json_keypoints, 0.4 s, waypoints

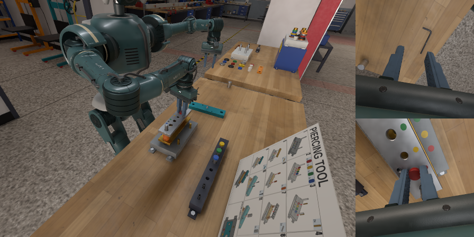R 368 -45 115, 0 0 -100, -97 26 0, 18. L 338 347 200, 0 0 -100, -96 -26 0, 35. Base. Camera 626 -613 549, -35 72 -61, 88 47 6
{"right": {"points": [368.5, -44.3, 235.0, 386.3, -49.7, 115.0, 349.7, -39.9, 115.1]}, "left": {"points": [338.4, 346.3, 320.5, 311.3, 339.3, 200.6, 364.6, 353.9, 200.4]}, "base": [0.0, 0.0, 0.000]}

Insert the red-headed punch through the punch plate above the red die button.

{"right": {"points": [368.1, -45.3, 235.0, 391.6, -51.1, 115.0, 344.3, -38.5, 115.1]}, "left": {"points": [337.0, 345.9, 320.3, 310.8, 339.6, 200.2, 364.1, 354.2, 200.5]}, "base": [-0.2, 0.1, 0.000]}
